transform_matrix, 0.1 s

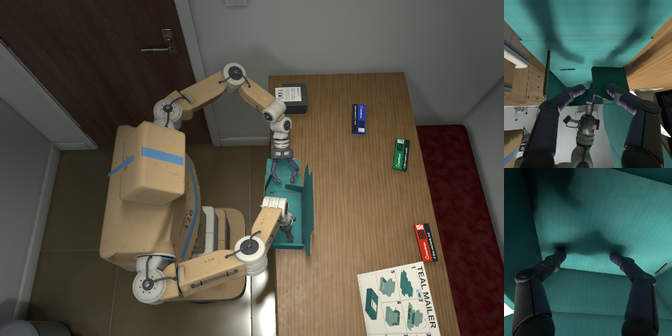R 457 -18 19, 23 3 -97, -10 99 1, 69, tips 0 -43 146, 0 43 146. L 437 168 55, 4 -76 -65, 100 2 3, 32, tips 0 36 144, 0 -12 146. Base. Camera 337 -391 1501, -2 39 -92, 100 -1 -3
right matrix: -0.968 -0.100 0.230 0.457 -0.096 0.995 0.030 -0.018 -0.232 0.007 -0.973 0.019; gripper: 0.069; thumb: 0.000 -0.043 0.146; index: 0.000 0.043 0.146
left matrix: 0.008 0.999 0.036 0.437 0.647 0.022 -0.762 0.168 -0.763 0.029 -0.646 0.055; gripper: 0.032; thumb: 0.000 0.036 0.144; index: 0.000 -0.012 0.146
base: 0.000 0.000 0.000

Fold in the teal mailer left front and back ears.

right matrix: -0.969 -0.101 0.227 0.456 -0.098 0.995 0.025 -0.019 -0.228 0.002 -0.974 0.008; gripper: 0.091; thumb: 0.000 -0.049 0.147; index: 0.000 0.058 0.147
left matrix: -0.054 0.975 0.218 0.424 0.633 0.202 -0.747 0.200 -0.772 0.098 -0.628 0.063; gripper: 0.062; thumb: 0.000 0.046 0.146; index: 0.000 -0.033 0.147
